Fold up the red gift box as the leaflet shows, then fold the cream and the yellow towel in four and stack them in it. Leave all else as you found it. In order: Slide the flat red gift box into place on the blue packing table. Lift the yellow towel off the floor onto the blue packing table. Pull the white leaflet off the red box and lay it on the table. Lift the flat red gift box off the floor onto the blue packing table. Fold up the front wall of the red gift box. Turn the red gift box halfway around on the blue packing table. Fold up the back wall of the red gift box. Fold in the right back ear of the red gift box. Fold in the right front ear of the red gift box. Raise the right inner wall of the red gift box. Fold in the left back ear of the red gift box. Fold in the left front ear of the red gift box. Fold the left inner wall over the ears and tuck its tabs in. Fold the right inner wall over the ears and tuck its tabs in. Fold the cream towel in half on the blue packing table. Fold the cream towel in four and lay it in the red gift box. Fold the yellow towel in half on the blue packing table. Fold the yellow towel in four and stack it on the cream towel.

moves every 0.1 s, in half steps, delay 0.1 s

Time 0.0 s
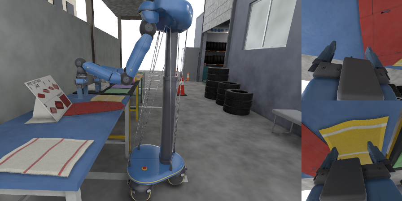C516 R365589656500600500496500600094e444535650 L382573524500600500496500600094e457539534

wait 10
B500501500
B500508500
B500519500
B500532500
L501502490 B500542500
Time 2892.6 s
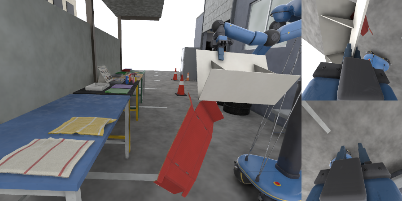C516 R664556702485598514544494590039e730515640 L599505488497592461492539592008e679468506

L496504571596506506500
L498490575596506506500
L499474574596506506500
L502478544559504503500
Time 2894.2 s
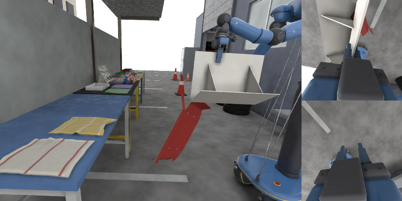C516 R665556701485598514544494590039e730515640 L599507499495599514495486599008e680468496

L501474554571504504500
L502496499496500500500
L501518450427496497500
L502514432402494496500
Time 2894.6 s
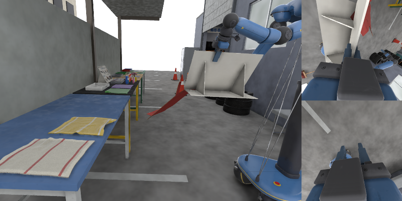C516 R665556701485598514544494590039e730515640 L599505504493593535497465593008e680468496

L506502427404494494500
L506486427404494494500
L507474429404494494500
L505482466456498497500
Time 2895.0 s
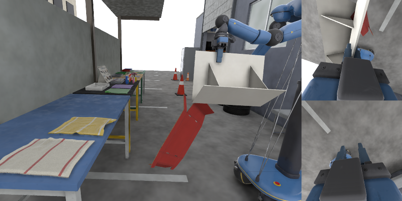C516 R665556702485598514544494590039e730515640 L599505488496592461492539592008e680468509

L501508523536502501500
L500520559587504502500
L497510570596506506500
L497496573596506506500
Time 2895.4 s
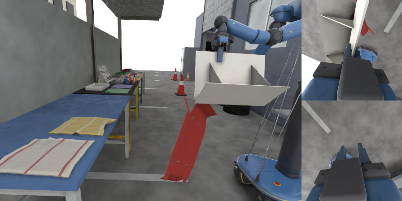C516 R665556702485598514544494590039e730515640 L599507494496599491494509599008e679468500

L498482575596506506500
L499472562581504505500
L502490511511500502500
L501516457437496497500
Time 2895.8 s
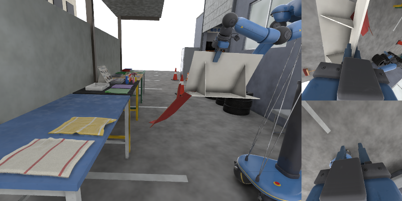C516 R665556701485598514544494590039e730515640 L599504507494586551498449586008e680468491

L502518435405494496500
L506506430404494494500
L508490426404494494500
L508476426401494494500
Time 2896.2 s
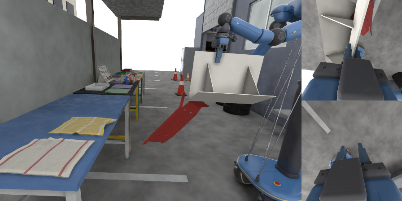C516 R665556702485598514544494590039e730515640 L599507493495598483493517598008e680469505

L505478456440498495500
L501502513519502500500
L499520555579504502500
L496512569596506506500
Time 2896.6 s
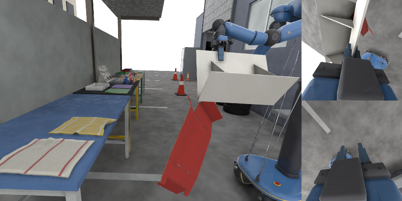C516 R664556702485598514544494590039e730515640 L599506489497595468492532595008e679468504

L497498573597506507500
L498484575596506506500
L499472569590506504500
L501484528534502502500
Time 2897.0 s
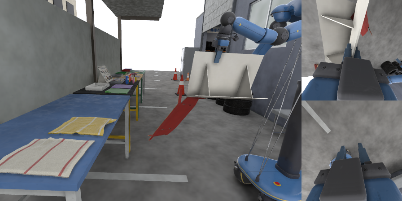C516 R665556701485598514544494590039e730515640 L599505505494591542497458591008e680467491

L502508477464496499500
L501516457432494498500
L502512458438496496500
L505506466456498497500
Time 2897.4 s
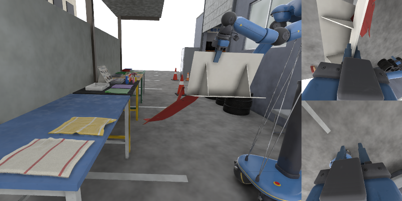C516 R665556701485598514544494590039e730515640 L598506502493596526496474597008e680468496

L503500472468498499500
L502498485483498499500
L501498494
hold
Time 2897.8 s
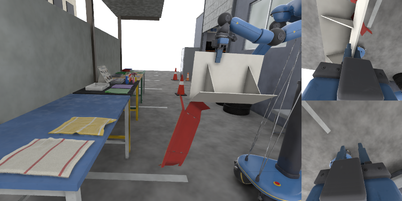C516 R665556701485598514544494590039e730515640 L599507496495600499494500600008e680468500

hold
hold
L502498518520502502500
L501496539546504502500
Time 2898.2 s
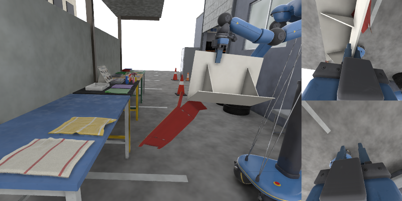C516 R665556701485598514544494590039e730515640 L599507497494600502494498600008e680468499

L501486554572506502500
L500474559585506503500
L501486521533502503500
L502510466455498500500
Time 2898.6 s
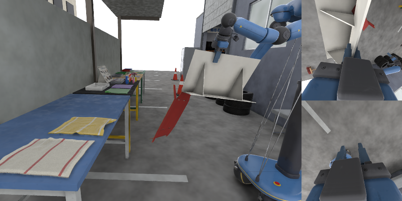C516 R665556701485598514544494590039e730515640 L599504508494587550498450587008e680467492

L502516435408494497500
L503504430400494495500
L506492427400494495500
L507476425401494497500
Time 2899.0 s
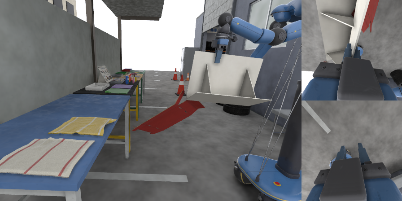C516 R665556702485598514544494590039e730515640 L599507494496599487495513599008e679468505

L505474445425496498500
L502494499497500502500
L499516550566502503500
L497516570595504504500
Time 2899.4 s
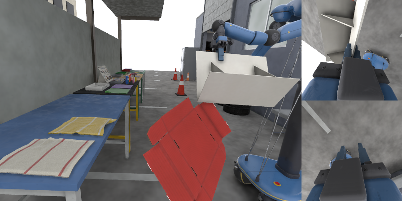C516 R664556702485598514544494590039e730515640 L599505487497590456493544590008e680468509

L498502575598506504500
L499486577598506504500
L499472574598506504500
L501480532547502503500
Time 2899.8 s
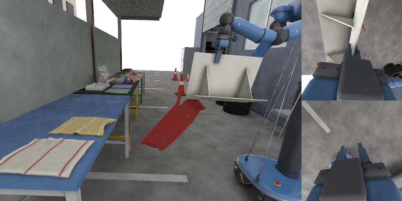C516 R665556701485598514544494590039e730515640 L599507503494596528497471596008e680468495

L502506473464498499500
L505518440414496495500
L503506430404494497500
L504496429402492496500
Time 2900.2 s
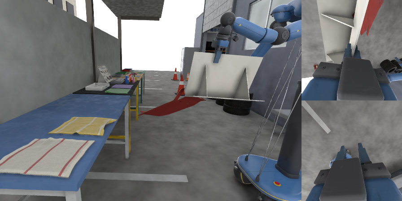C516 R665556701485598514544494590039e730515640 L599507498494599509496491599008e680468500

L505480426401492497500
L505470437415496497500
L502490489484500501500
L499516543559504503500
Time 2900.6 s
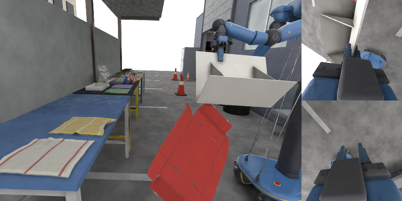C516 R664556702485598514544494590039e730515640 L599504485498586449492551586008e680468509

L498520568595506504500
L498506575602506504500
L498490575602506504500
L499474574599506503500
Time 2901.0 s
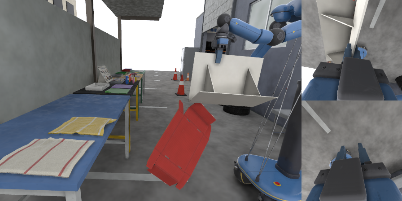C516 R665556701485598514544494590039e730515640 L599508498495600506495494600008e680468499

L502476544560504502500
L501500487481498500500
L503518446422494497500
L504510431402494496500
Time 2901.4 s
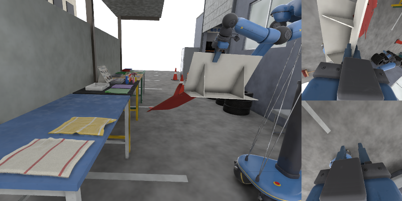C516 R665556701485598514544494590039e730515640 L598506503494595531497468595008e680468496

L505498426402494496500
L505482426402494496500
L506472430407494495500
L504484476468500499500
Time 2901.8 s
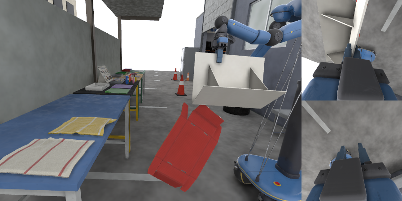C516 R664556702485598514544494590039e730515640 L599506487497591459493541591008e679468509

L501510535547504503500
L498518565589506505500
L498510575599506503500
L499494577601506502500
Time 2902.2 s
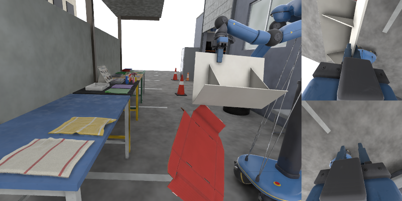C516 R665556702485598514544494590039e730515640 L599507493495598482493518598008e680469504

L499478577602508504500
L501470554578504503500
L503490498500500500500
L504514450430496497500
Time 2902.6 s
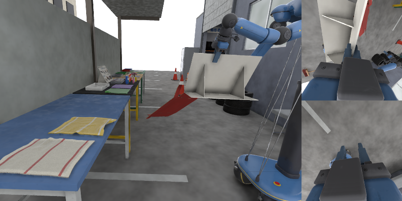C516 R665556701485598514544494590039e730515640 L599504507494587549498451587008e680467492

L503514430401492497500
L503502427400492495500
L505488426400494495500
L506472427401494497500
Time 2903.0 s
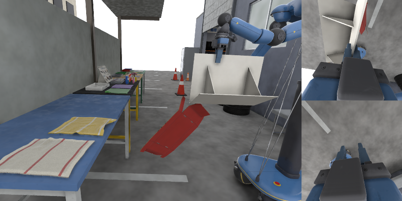C516 R665556702485598514544494590039e730515640 L599507494495599489494511599008e679468502

L504480465451498498500
L501506523531502500500
L498524560583504504500
L498512575600506505500
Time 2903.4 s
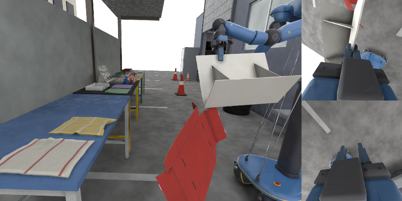C516 R665556702485598514544494590039e730515640 L599506490496595469493530595008e679468505

L499494577602506504500
L499478574602504504500
L501474561585506503500
L503490512519502500500
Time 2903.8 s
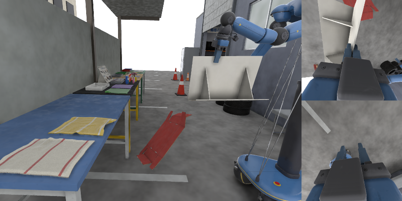C516 R665556701485598514544494590039e730515640 L599506504493594534497465594008e680468494

L502516458444496498500
L503520434404494494500
L503506427397494494500
L505488426399494493500
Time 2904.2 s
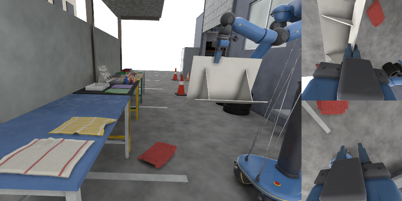C516 R665556701485598514544494590039e730515640 L599507499494599512496487599008e680469498

L508474426399494493500
L506476454436498496500
L502502511514502500500
L499520555575504502500
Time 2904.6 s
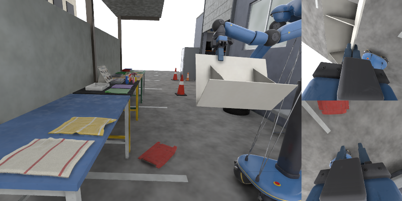C516 R665556702485598514544494590039e730515640 L599504486497588453493547588008e680469508

L498516572596506503500
L498502575601506502500
L500484575601506502500
L502470570596504503500
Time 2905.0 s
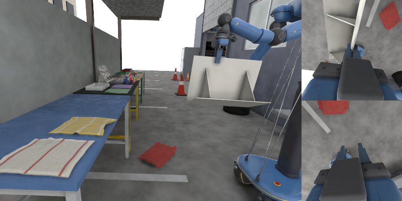C516 R665556701485598514544494590039e730515640 L598507501494597522496478598008e680468495

L502482529540500500500
L502506477468498499500
L503516456437498497500
L502510458438498496500
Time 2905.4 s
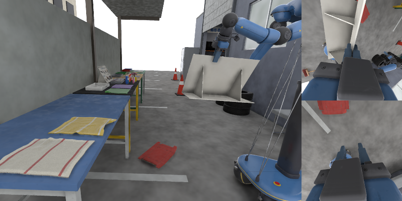C516 R665556701485598514544494590039e730515640 L599506503494594532497468595008e680468495

L503502467453498497500
L503498475466498498500
L504498483480498498500
hold
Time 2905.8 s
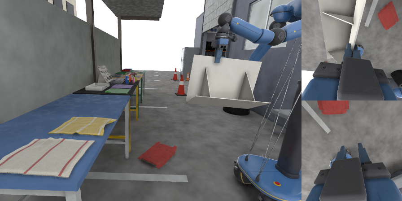C516 R665556702485598514544494590039e730515640 L599507497494600500495499600008e680468501

L502498499
hold
hold
hold
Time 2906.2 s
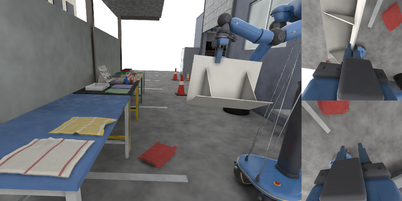C516 R665556701485598514544494590039e730515640 L599507496495600499495500600008e680468501

hold
hold
hold
hold
L506502494499502498500
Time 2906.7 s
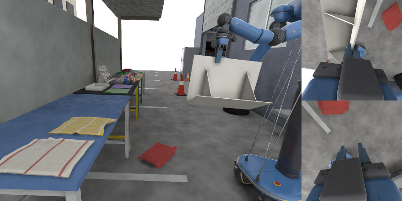C516 R665556701485598514544494590039e730515640 L599507496495600499495500600008e680468501

L512506490497506499500
L518510484494510499500
L524514478493514497500
L528518470493516497500
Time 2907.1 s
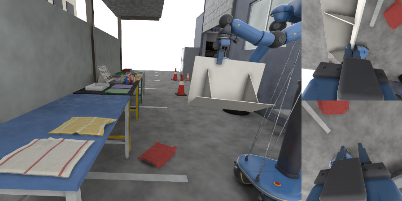C516 R665556701485598514544494590039e730515640 L602510493495600497502504600008e682473500

L531522466492518498500
L534524464490520499500
L535524466489522498500
L534524467491520496500
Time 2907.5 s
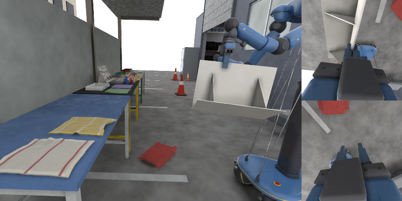C516 R665556701485598514544494590039e730515640 L609516485494599491518510598008e688483498

L534524467492520498500
L532524465490520499500
L532524465489520498500
L532522465491520496500
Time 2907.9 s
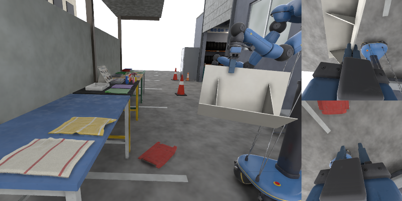C516 R665556701485598514544494590039e730515640 L616522478493599486534516593008e694492496

L532522465491520496500
L528520470492518498500
L524516478493514500500
L517510482493510500500
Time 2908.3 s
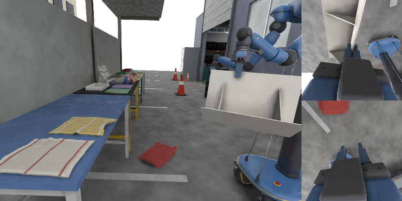C516 R665556701485598514544494590039e730515640 L622526471491598482546520586008e700498494

L513506487494506499500
L507502496
L503500501497500499500
hold
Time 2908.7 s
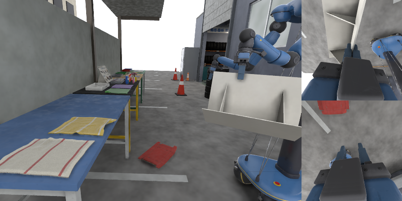C516 R665556701485598514544494590039e730515640 L623528470491598480549522585008e702500494

hold
hold
hold
B502501499
B503501499
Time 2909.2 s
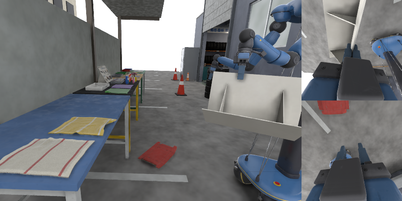C516 R665556701485598514544494590039e730515640 L623528470491598480549522585008e702500494

B504502498
B505502498
B507503497
L502498499 B508504497
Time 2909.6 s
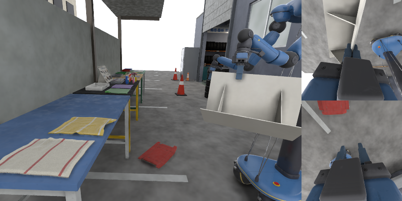C516 R663556701485598514545494589039e728515639 L620528470491598480549522584008e699500493

B508504496
B509504496
B511505496
B512506495
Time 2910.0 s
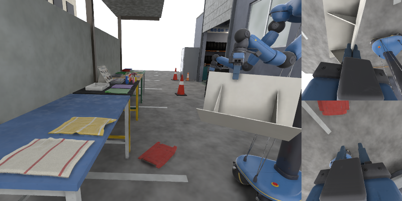C516 R661556700486598514546494589039e725515638 L615528469491598480550522584008e694500492

B513506494
B514506494
B516506494
B516507493
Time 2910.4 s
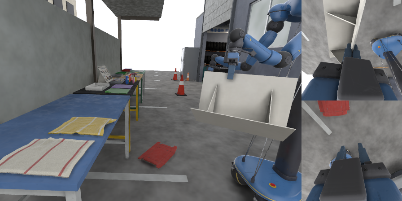C516 R658556700486598514547494588039e722515636 L609528469490598480552522583008e689500491

B517508492
B518509492
B520509492
B521509491
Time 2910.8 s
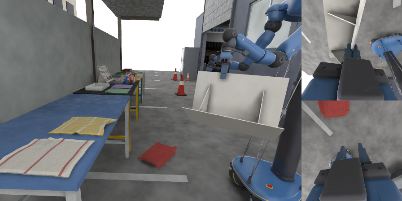C516 R653556699486598515550494587039e714515633 L597528470490598481554522581008e677500489

B521509491
B522510491
B523510490
B524510489
